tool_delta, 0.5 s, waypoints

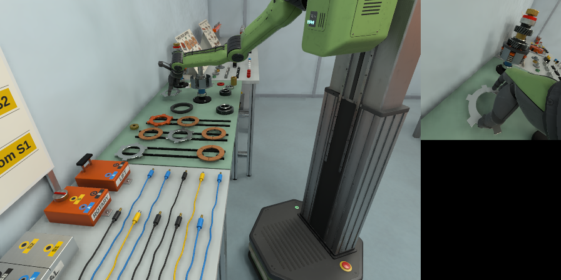R -237 452 1314, -32 95 3, 0 -3 100, 52, tips 16 1 125, 13 92 125, 6 44 65, -10 41 57. Base. Camera 1303, -2 51 86, 100 4 0

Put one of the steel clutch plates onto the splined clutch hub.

R524418410497490478485t502546492i505455492m500501498r500500500 B500500500
